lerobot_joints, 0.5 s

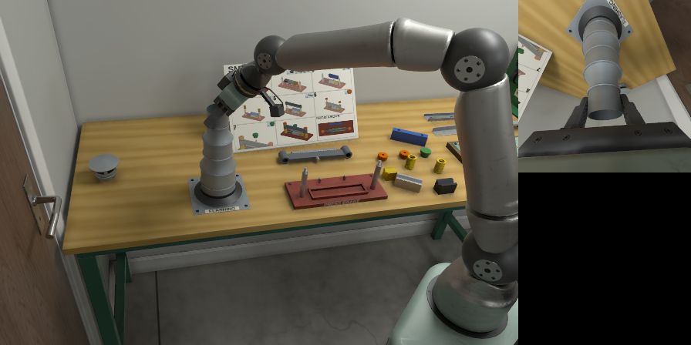R joints 0 19 8 90 0 35 -4, 677 80 236, 58 11 -81, -18 98 0, 52. Torso joints 358. Base. Camera 85 750 777, 45 -65 -62, -80 -60 5
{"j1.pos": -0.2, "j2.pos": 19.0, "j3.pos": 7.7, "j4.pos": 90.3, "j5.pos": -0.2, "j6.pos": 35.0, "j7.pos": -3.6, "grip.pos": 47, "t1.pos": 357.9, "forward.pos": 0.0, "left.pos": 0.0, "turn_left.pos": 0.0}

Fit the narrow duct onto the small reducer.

{"j1.pos": -0.2, "j2.pos": 19.0, "j3.pos": 7.7, "j4.pos": 90.3, "j5.pos": -0.2, "j6.pos": 35.0, "j7.pos": -3.6, "grip.pos": 84, "t1.pos": 357.9, "forward.pos": 0.0, "left.pos": 0.0, "turn_left.pos": 0.0}
